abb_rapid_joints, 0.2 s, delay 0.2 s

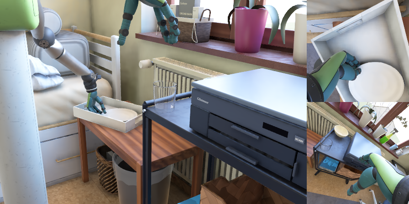R joints 33 115 -47 139 70 -35 42, 361 -380 1037, 0 0 -100, 99 12 0, 96, tips 15 -12 123, 21 106 124, 4 106 125, -13 107 122, -28 104 102. L joints 9 32 -7 33 62 -45 102, 384 509 513, 61 -45 -65, 53 -39 76, 0, tips 16 -47 122, 21 -58 125, 4 -58 124, -12 -56 121, -28 -58 109. Camera 165 -1038 1130, 29 89 -34, 95 -31 1
T_ROB_R: MoveAbsJ [33.1,114.7,-47.4,138.7,69.7,-35.5,41.6], vmax, fine, tool0;
T_ROB_R: g_MoveTo 96.0;
T_ROB_R: Set_thumb [15.0,-12.1,123.1];
T_ROB_R: Set_index [21.1,105.7,124.2];
T_ROB_R: Set_middle [4.0,106.3,125.3];
T_ROB_R: Set_ring [-12.5,106.7,121.6];
T_ROB_R: Set_little [-28.1,104.4,102.2];
T_ROB_L: MoveAbsJ [8.7,31.9,-7.4,32.5,62.0,-44.7,101.6], vmax, fine, tool0;
T_ROB_L: g_MoveTo 0.0;
T_ROB_L: Set_thumb [15.8,-47.0,121.8];
T_ROB_L: Set_index [21.1,-58.5,124.6];
T_ROB_L: Set_middle [4.1,-58.0,123.8];
T_ROB_L: Set_ring [-11.8,-55.5,120.9];
T_ROB_L: Set_little [-28.0,-58.0,108.9];

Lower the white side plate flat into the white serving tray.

T_ROB_R: MoveAbsJ [33.1,114.7,-47.5,138.7,69.7,-35.4,41.5], vmax, fine, tool0;
T_ROB_L: MoveAbsJ [8.5,32.3,-8.6,34.2,59.6,-45.6,105.4], vmax, fine, tool0;
T_ROB_L: Set_thumb [15.8,-45.8,121.8];
T_ROB_L: Set_index [20.9,-59.9,124.6];
T_ROB_L: Set_middle [3.8,-60.5,124.3];
T_ROB_L: Set_ring [-11.9,-57.2,120.9];
T_ROB_L: Set_little [-28.0,-60.5,108.9];
